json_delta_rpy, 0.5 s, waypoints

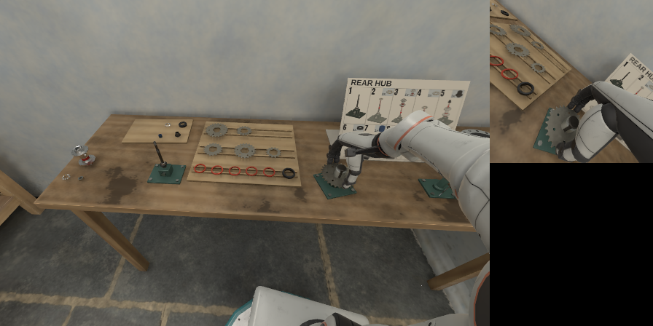R 552 -13 73, 0 0 -100, 95 32 0, 88, tips 21 13 177, 34 121 178, 9 124 178, -15 61 80, -31 59 72. Base. Camera 18 176 604, 67 17 -72, 25 -97 0

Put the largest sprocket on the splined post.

{"arm": {"position": {"x": 0.0, "y": 0.2, "z": -2.2}, "rotation": {"roll": 0.0, "pitch": -0.1, "yaw": 0.0}, "grip": 0.68, "thumb": {"thumb_x": 1.0, "thumb_y": -5.5, "thumb_z": 0.0}, "index": {"index_x": 0.0, "index_y": 6.5, "index_z": 0.0}, "middle": {"middle_x": 0.0, "middle_y": 3.5, "middle_z": 0.0}, "ring": {"ring_x": 0.5, "ring_y": -4.2, "ring_z": 8.3}, "little": {"little_x": 1.5, "little_y": -2.6, "little_z": 7.2}}, "base": {"forward": 0.0, "left": -0.1, "turn_left": 0.0}}
